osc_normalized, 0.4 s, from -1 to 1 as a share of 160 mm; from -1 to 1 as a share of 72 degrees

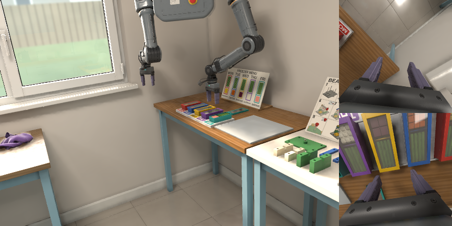R 179 -110 881, -1 0 -100, 77 64 0, 76. L 285 359 994, 0 0 -100, 18 98 0, 66. Base. Camera -1653 -278 1400, 92 24 -30, 22 -97 -9

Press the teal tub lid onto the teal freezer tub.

[-0.012, -0.641, -0.026, 0.000, 0.000, 0.000, -0.63, 0.000, 0.000, 0.000, 0.000, 0.000, 0.000, -0.41, 0.000, 0.000, 0.000]
